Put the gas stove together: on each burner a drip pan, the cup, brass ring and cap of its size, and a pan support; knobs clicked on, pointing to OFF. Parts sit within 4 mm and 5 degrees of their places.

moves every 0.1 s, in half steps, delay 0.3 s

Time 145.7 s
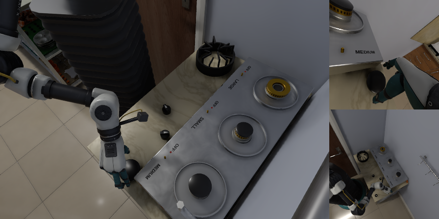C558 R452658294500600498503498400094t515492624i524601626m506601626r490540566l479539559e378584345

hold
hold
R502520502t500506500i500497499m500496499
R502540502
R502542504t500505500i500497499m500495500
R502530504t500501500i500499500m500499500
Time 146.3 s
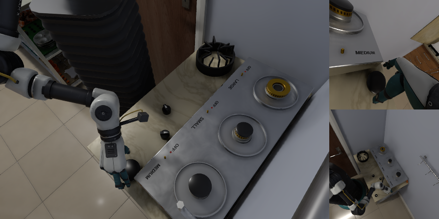C558 R453658294500600498503498400093t515493624i524601626m506601626r490540566l479539559e379586347

R502514502t500506501i500496501m500496501r500500499
Rt500501500i500498500m500499500r500501500
Rt500506500i500497500m500497500r500500499
Rt500511501i500495501m500495500r500500497l500500498
Rt500499500i500499500m501500500r499500500l500500501
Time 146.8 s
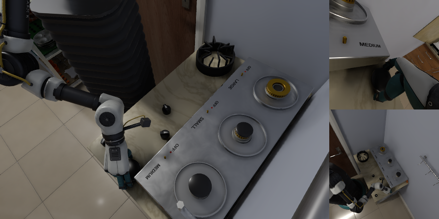C558 R453666294500600498503498400080t515500625i524595626m506595625r490540566l479539559e382593352

Rt500498500i500496500m500495500r500500501l500500501
Rt500500499i500501500m500498500l500500501
Rt500507500i500499500m500496500r500500499l500500498
Rt500514500i500496500m500495499r500500497l501500497
Rt500514500m500494499
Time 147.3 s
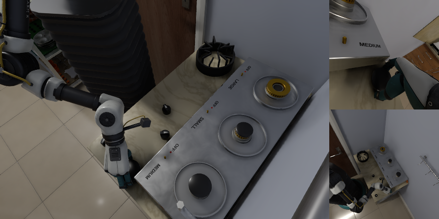C558 R453666294500600499503499400074t515502624i524592626m506590625r490540566l479539560e381593352

Rt501515500i500494500m500491499r500500497l501501497
Ri500494500r500500497
Ri499494500m500491499r500500497l500500498
R502492502r500500497l500500498
R502480502t500516500l500500498
R500462508498502502500r500501497l500501498
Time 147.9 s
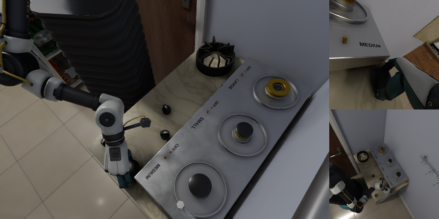C558 R453666294500600499503499400070t515504625i524590625m506589625r490540561l479540555e381593352

R499444522500508502500
R513428536500506500500
R540416549500498500500r499501499l500501499
R572416549500486500500
R596430541500472502500
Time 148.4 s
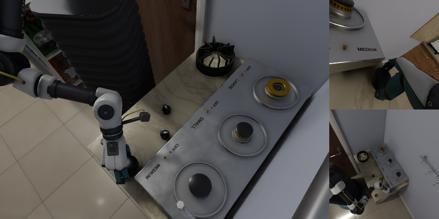C558 R453656298500600498500498400070t515505625i523590625m506589625r490541557l479541552e378586347

R613442532500462500500r500502499
R619454524500458500500
R623462520500456500500
R623468516500454500500
R625472514500454500500
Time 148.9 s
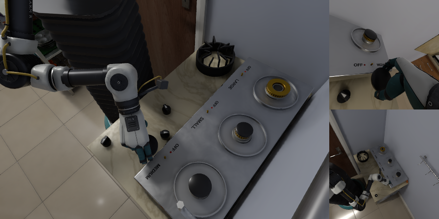C558 R477640307500600498524498403070t515505625i523590625m506589625r490543556l478541551e392597351

R627474513498454500500
R625476514498456498500
R623478514500458498500
R622480512500460498500
R623482514498462500500
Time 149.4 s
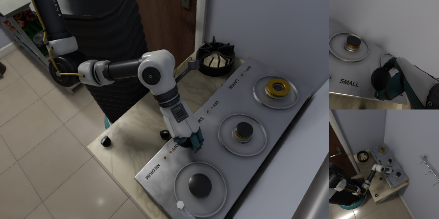C558 R510633311500600498561499421070t515505625i523590625m506589625r490543556l478541551e422605361

R609484514498470500500
R589486515500478498500
R556490510500488498500
R522492505
hold
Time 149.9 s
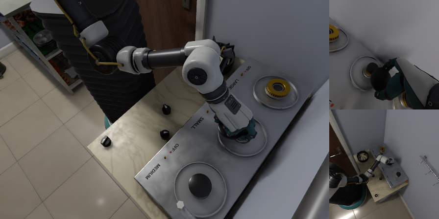C558 R540630314501600499582499442070t515505625i523590625m506589625r490543556l478541551e451598367

hold
hold
hold
R496496500
hold
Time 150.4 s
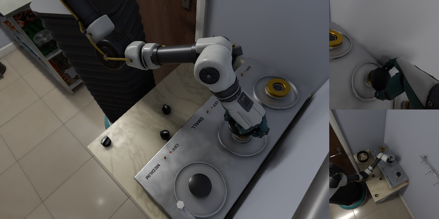C558 R543629314501600499583498444070t515505625i523590625m506589625r490543556l478541551e454597367

hold
R496496504
hold
hold
B500500505
B499500518
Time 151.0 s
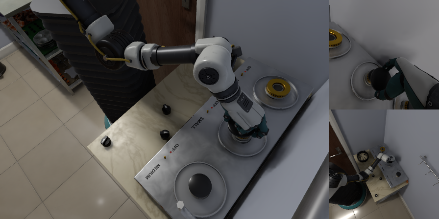C558 R542630314501600499583498444070t515505625i523590625m506589625r490543556l478541551e453597367

B499499536
B499498551
B499498558
B498499557
R498494502 B499499550
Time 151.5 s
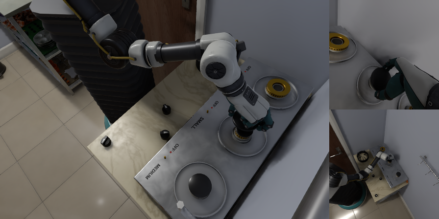C558 R551630324501600499587498450070t515505625i523590625m506589625r490543556l478541551e460597370

B499499534
B500500516
hold
hold
hold
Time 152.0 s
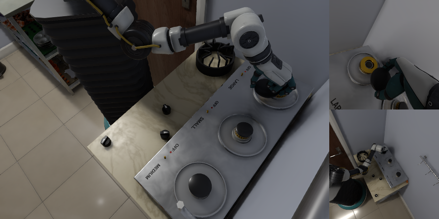C558 R571630348501600499594498466070t515505625i523590625m506589625r490543556l478541551e471597377

hold
hold
R512502510500496500500
R527508517500494500500
R547516526500490500500
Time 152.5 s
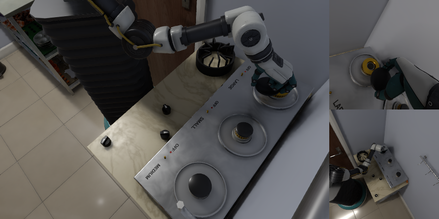C558 R571630348501600499594498466070t515505625i523590625m506589625r490543556l478541551e471597377

R557520530500486498500
R553518530500488498500
R541514525500490498500
R521504515
R504498506
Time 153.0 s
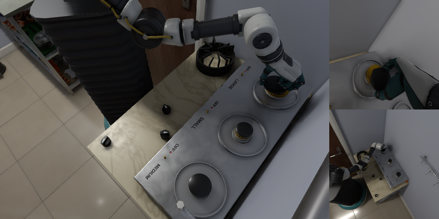C558 R582635354501600500597499474070t515505625i523590625m506589625r490543556l478541551e481590383

hold
hold
hold
hold
hold
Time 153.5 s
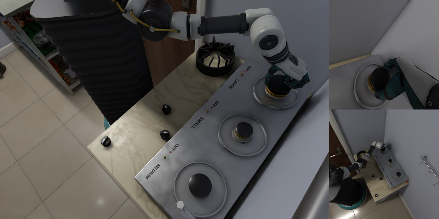C558 R585636355502600500597498477070t515505625i523590625m506589625r490543556l478541551e484587384

R500492504
hold
R498494504
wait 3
R496496500
R492496498
R492500496
R494502498
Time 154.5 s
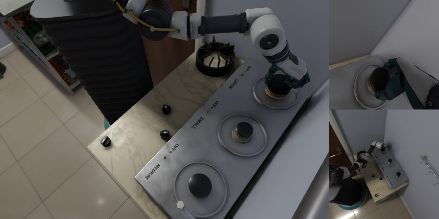C558 R586636356502600500597498477070t515505625i523590625m506589625r490543556l478541551e484587385

R496506500
R498506502
R498504502t500514500i500493501m500492500
R498502502
R496502502
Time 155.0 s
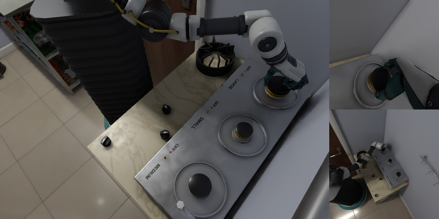C558 R585638355502600500597498477070t515505625i523590625m506589625r490543556l478541551e484587384

hold
hold
Rt500507500i500497500m500496500
R498494502t501500500i500499500m500499500
R498478502t500498500i500502500m500502500
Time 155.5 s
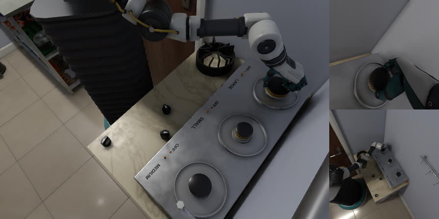C558 R585639355502600500597498477070t515505625i524590626m506589625r490543556l478541551e484587384

R498464502t500496500i500504500m500504500
R498466502t500493500i500508500m500509500r500499502l500499502
R496482502t500493500i500505500m500507500r500500504l500499504
Rr500499504l500499503
Rr500497504l501498503
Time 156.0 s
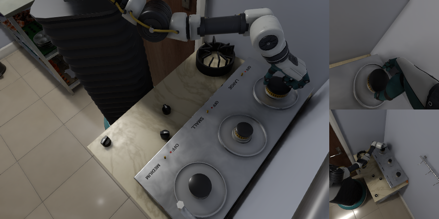C558 R585635355502600500597498477080t515500625i524596626m506595626r490543557l478541552e484587384

Rr500498504l501498503
Rr500498503
Rr500500502
Ri499501500m500499500l500500501
Rt500498500i497503500m499484497
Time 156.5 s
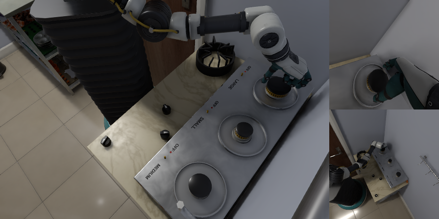C558 R585634355502600500597498477088t515495625i524598626m506598626r490540564l479538557e484588384

Rt501496499i495505499m499459483r500500501
Rt500494499i493506498m499453464l501501501
Rt500494498m501466455r500500502
Rm500486469
Rt500499500m501496486l500500501
Ri499500500m501499495
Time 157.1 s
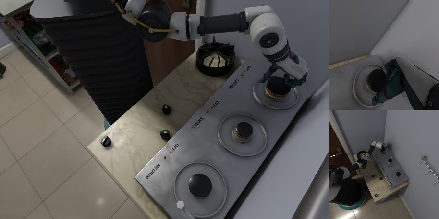C558 R585634355502600500597498477072t515489623i517605624m505547590r490540565l479539559e484588384

hold
R494492506500492500500t500514502i499489502
R491488514500482500500
R481484527500466500500t500513501i500486501
R471482537500452498500i500490500
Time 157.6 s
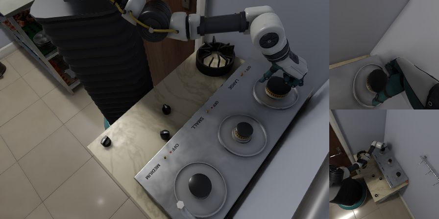C558 R585634355502600500598498479067t515490624i515602625m507543574r490540566l479539560e483588384

R464484547500442498500i500491499
R458490554500438498500t500502498i500497499
R454494558500436498500t500498500i500499500
R450500560502436498500t500505500i500493500m500500499r500501499l500500499
R448504560502436500500t500503500i500499501m499500500r500501500l501500500
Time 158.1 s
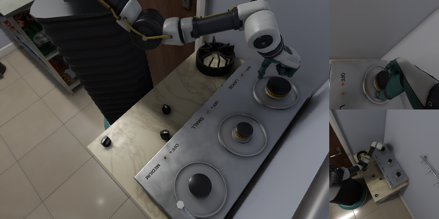C558 R578631365503600500598497521045t515504625i515585625m507543574r490540566l479539560e477593380

R444508562502434500500t500502499i500501500l501500500
R442510564502434500500t500499500i500502500l500500501
R440512566504436500500t500503500i501495500m500500499r500500499l500500499
R438514568504436500500t500502500i500501500m501500500r500499500l499500500
R440514566502436500500t500506500i500496500r500500499l500500499
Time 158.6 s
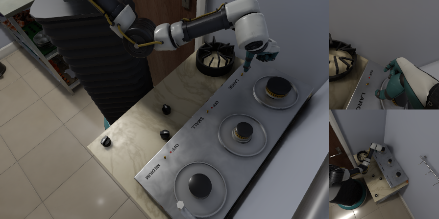C558 R564633380504600502571496571042t515507624i515584626m506543574r490541566l479539560e471597378

R440514566502438500500t500501500i500503500r500500501l500500501
R438514568502438500500
R444512562502444502500t500498500
R454508550502452502500
R469504533502468502500
